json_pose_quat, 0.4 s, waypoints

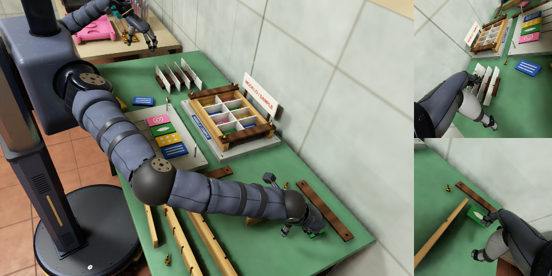R 437 -726 56, 0 0 -100, 98 -19 0, 66, tips 15 6 124, 23 87 125, 6 88 125, -10 40 66, -21 39 60. L 460 270 173, 0 0 -100, -58 82 0, 96, tips 15 12 123, 21 -106 124, 4 -106 125, -13 -107 122, -28 -104 102. Base. Camera -85 -884 801, 48 55 -68, 80 -59 9
{"right": {"position": [0.437, -0.726, 0.056], "rotation": [0.001, -0.772, -0.636, 0.001], "gripper": 0.066, "thumb": [0.015, 0.006, 0.124], "index": [0.023, 0.087, 0.125], "middle": [0.006, 0.088, 0.125], "ring": [-0.010, 0.040, 0.066], "little": [-0.021, 0.039, 0.060]}, "left": {"position": [0.460, 0.270, 0.173], "rotation": [0.002, -0.302, 0.953, -0.001], "gripper": 0.096, "thumb": [0.015, 0.012, 0.123], "index": [0.021, -0.106, 0.124], "middle": [0.004, -0.106, 0.125], "ring": [-0.013, -0.107, 0.122], "little": [-0.028, -0.104, 0.102]}, "base": [0.000, 0.000, 0.000]}

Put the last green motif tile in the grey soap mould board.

{"right": {"position": [0.437, -0.726, 0.057], "rotation": [0.002, -0.770, -0.639, -0.001]}, "left": {"rotation": [-0.001, -0.306, 0.952, 0.000]}, "base": [0.081, 0.000, 0.001]}
